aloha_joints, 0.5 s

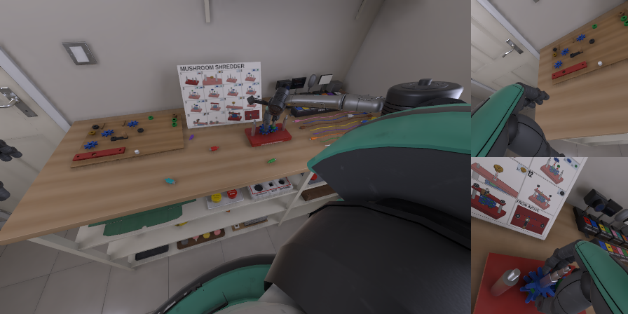R joints 69 81 -86 89 -132 53 -105, 487 -558 69, 4 0 -100, 68 -73 2, 31, tips 15 19 125, 24 66 125, 6 65 125, -10 41 62, -22 40 56. L joints 53 41 -30 118 44 -104 42, 486 189 279, 0 0 -100, -100 0 0, 96, tips 15 12 123, 21 -106 124, 4 -106 125, -13 -107 122, -28 -104 102. Torso joints 352. Base. Head -37 46. Camera 78 -48 529, 53 -42 -74, -60 -80 2
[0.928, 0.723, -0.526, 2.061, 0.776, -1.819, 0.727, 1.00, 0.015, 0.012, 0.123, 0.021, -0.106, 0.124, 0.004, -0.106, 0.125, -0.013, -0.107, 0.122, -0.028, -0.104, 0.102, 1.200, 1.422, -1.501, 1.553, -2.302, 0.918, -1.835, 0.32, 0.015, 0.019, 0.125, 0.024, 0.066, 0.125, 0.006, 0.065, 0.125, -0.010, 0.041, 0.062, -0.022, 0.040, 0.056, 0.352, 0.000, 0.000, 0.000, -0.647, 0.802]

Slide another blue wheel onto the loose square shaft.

[0.929, 0.722, -0.527, 2.060, 0.775, -1.820, 0.727, 1.00, 0.015, 0.012, 0.123, 0.021, -0.106, 0.124, 0.004, -0.106, 0.125, -0.013, -0.107, 0.122, -0.028, -0.104, 0.102, 1.200, 1.421, -1.501, 1.552, -2.301, 0.917, -1.835, 0.32, 0.015, 0.018, 0.125, 0.024, 0.067, 0.125, 0.006, 0.064, 0.125, -0.010, 0.041, 0.063, -0.021, 0.040, 0.056, 0.352, 0.000, 0.000, 0.000, -0.649, 0.800]
